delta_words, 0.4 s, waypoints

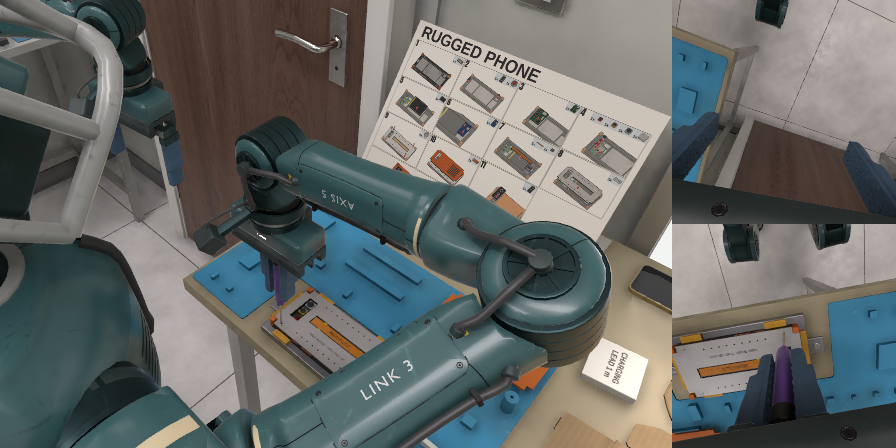R -54 548 474, 0 100 1, -77 -1 63, 14. L -260 491 658, -1 100 2, -83 -2 56, 110. Base. Camera 1495, 2 68 73, 100 -3 0

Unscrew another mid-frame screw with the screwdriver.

R up 1 ccw 44 close 14 L right 1 tipaway 0 B500500500
